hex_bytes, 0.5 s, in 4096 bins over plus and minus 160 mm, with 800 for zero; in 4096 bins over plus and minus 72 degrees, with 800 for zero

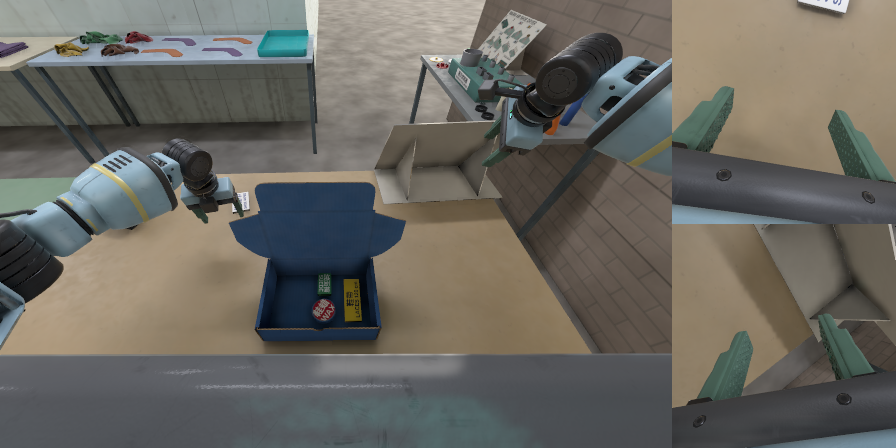R 339 314 497, 0 88 47, 21 -46 87, 60. L -313 518 486, -3 99 17, 97 -2 24, 85. Base. Head 0 49. Camera 1434, 0 75 66, 100 0 0

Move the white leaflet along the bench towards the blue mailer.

5B3A868767C882F686751800800800800800800397800800800800800
